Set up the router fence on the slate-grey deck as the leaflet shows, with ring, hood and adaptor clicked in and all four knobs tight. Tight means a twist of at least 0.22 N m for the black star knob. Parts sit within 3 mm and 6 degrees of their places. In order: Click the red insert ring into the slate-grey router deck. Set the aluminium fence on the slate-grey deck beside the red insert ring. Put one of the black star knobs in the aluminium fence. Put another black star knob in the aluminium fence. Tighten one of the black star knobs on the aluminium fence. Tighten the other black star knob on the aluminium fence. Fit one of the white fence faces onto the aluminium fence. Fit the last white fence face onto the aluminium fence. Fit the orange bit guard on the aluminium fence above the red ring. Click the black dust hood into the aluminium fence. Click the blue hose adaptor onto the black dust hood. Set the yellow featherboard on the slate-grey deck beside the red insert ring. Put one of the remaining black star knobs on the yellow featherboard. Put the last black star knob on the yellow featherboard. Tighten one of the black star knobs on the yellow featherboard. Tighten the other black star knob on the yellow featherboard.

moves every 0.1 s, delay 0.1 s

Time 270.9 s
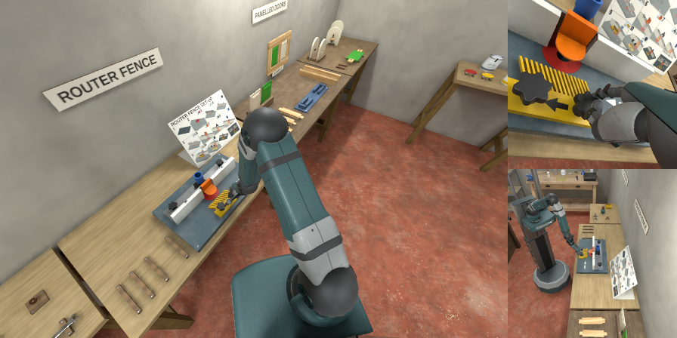C551 R484712372507599486456516589000t533578595i533617618m505540564e508571333

Ri493495503
Ri495494503
Ri497492503
Ri498492503
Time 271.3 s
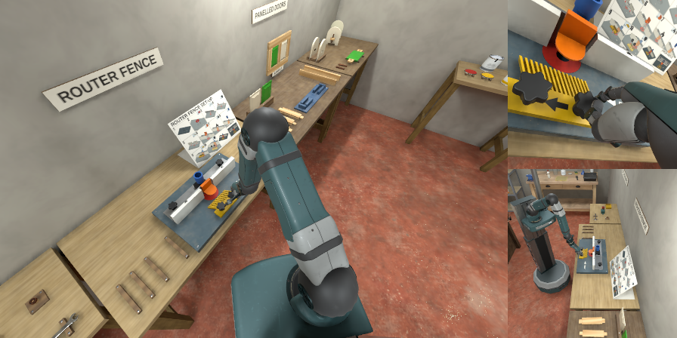C551 R484712372507599486457516589000t533578595i526616619m505540564e508571333

R498501501i499491503
R493500505500499500500i499490503
R493500502i500491503
R497500494500498500500i501494502
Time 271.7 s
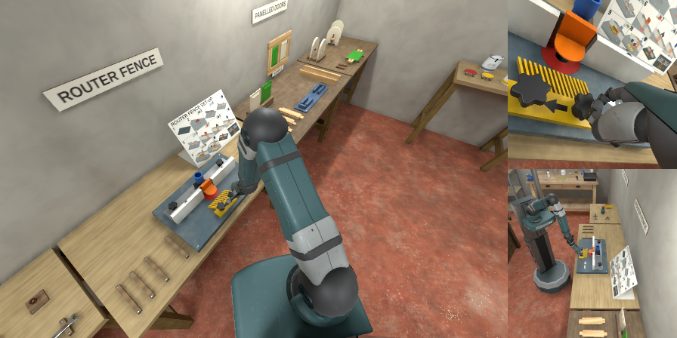C551 R483712373506599486456516589000t533578595i524609621m505540564e508572333

R502500490i502496502
R504500492499500500500i503495502
R505500493i504492503
R506501492500500500500i504490503
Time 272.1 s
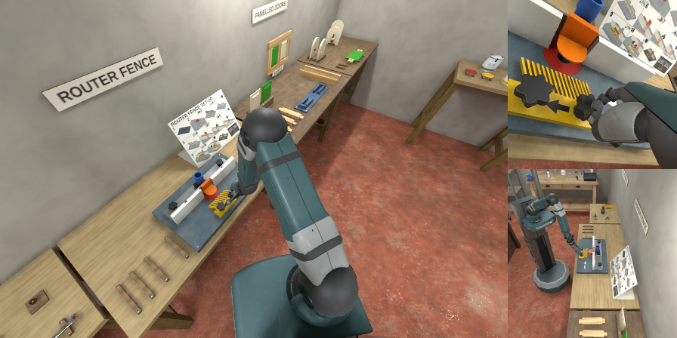C551 R484712371507599486456516588000t533578595i524613620m505540564e508571332

R506501489500500500500i504489504
R504501487i504487504
R503500486i504486505
R502501485i505485505
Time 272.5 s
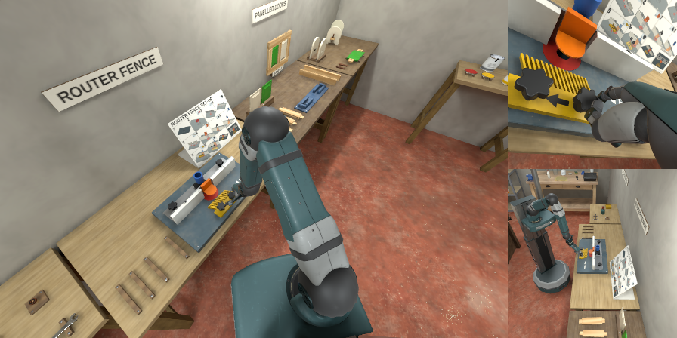C551 R486713370506599486457515589000t533578595i526617618m505540564e509571332

R501501485
R500500486i505481507
R499500486500497499500i505477509
R499500486i505475509
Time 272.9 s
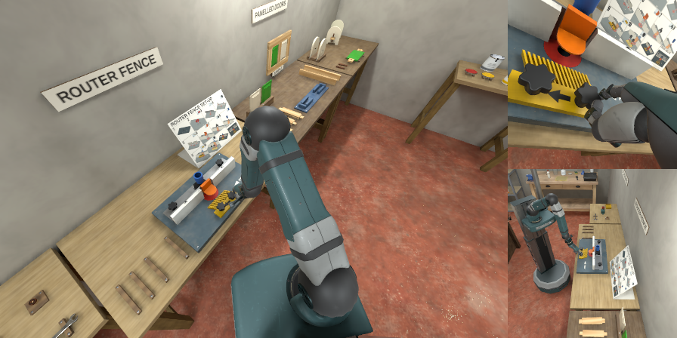C551 R487713368506599485458516590000t533578595i527622615m505540564e509571332

R498500485i505474510
R498500485i505472510
R497500485i505470510
Ri505469511
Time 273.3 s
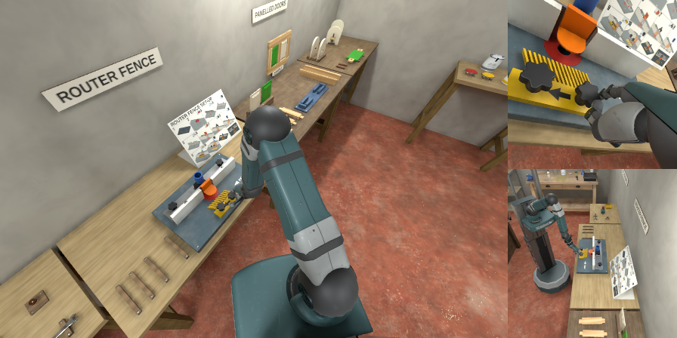C551 R488713367506599485458516590000t533578595i527622615m505540564e509570332

Ri505468511
Ri505466510
R496501485i505465510
Ri505464510
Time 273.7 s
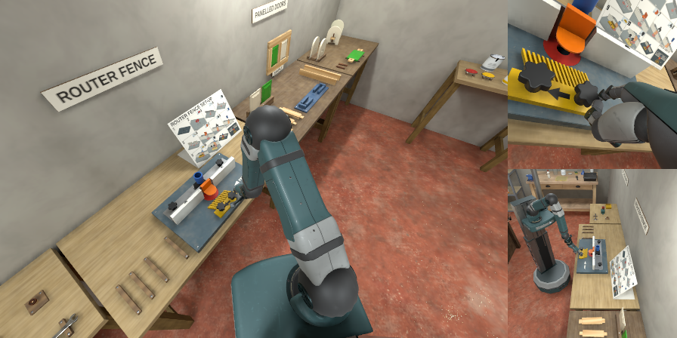C551 R488713367506599485459516590000t533578595i527620617m505540564e509570332

Ri505464509
R496501488500497499500i505463509
R497500495500498499500i505462509
R498498500500498499500i504462508
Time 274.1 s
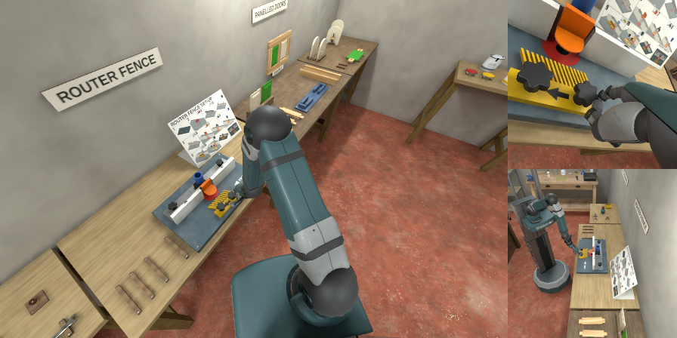C551 R488713368505599486459515590000t533578595i528617618m505540564e510570332

R500495504499499499500i501462506
R497486501
R490472498501497500500i499488501
R481469490501494500500i499512499
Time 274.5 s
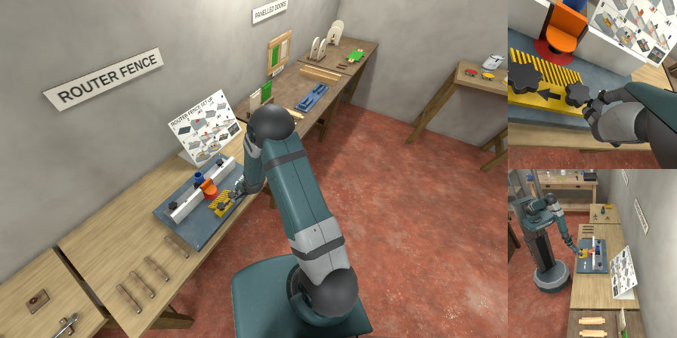C551 R489710372506599485460517590000t533576596i532583626m505540564e511569333

R470476478500490500500i498517498
R462486471500488500500i498516498
R458492468500487500500i497513498
R466500475500489500500i498512497
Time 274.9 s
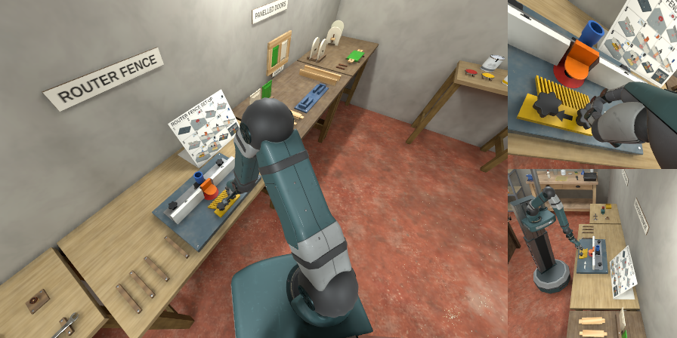C551 R479700364508599487450515585000t533578595i530598625m505540564e507560324

R480511484499494500500
R491514493499498500500
R496508498
R498502499
